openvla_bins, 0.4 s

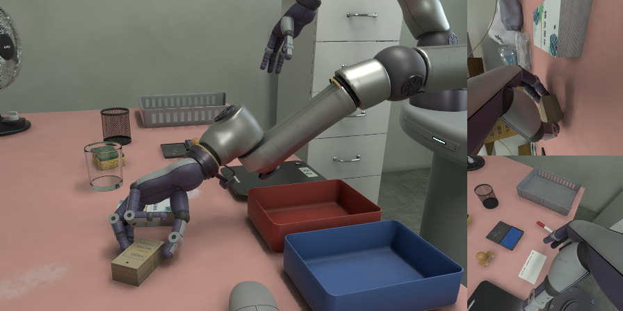R 112 -244 1067, -23 97 -10, -33 2 94, 106, tips 16 -12 136, 28 115 137, 5 116 138, -18 116 134. L -134 144 650, -11 86 -50, 99 5 -14, 48, tips 17 -19 137, 25 -83 138, 6 -84 138, -11 -31 88. Camera 373, 1 -94 -33

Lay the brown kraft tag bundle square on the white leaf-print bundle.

128 128 128 128 128 128 255 128 128 128 128 128 128 128 128 128 128 128 128 128 128 128 128 128 128 100 128 127 128 127 133 128 128 128 128 128 128 128
